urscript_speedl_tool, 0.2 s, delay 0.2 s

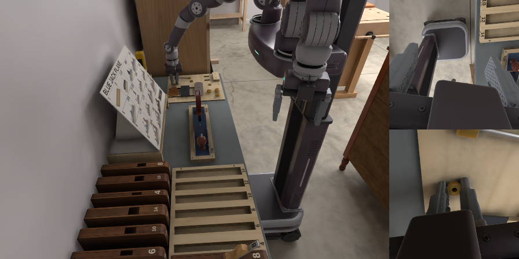R -152 703 1351, 0 100 0, 95 0 30, 19. L 249 393 537, 0 100 1, -97 0 24, 94. Base. Camera 716, -3 62 79, 100 5 0

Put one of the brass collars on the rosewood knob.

speedl(in_tool([-0.005, -0.002, -0.035, 0.00, 0.00, 0.00]), a=5) # right
rq_move(214) # right
speedl(in_tool([0.000, 0.000, 0.000, 0.00, 0.00, 0.00]), a=5) # left
rq_move(0) # left
set_base([0.000, 0.000, 0.00])
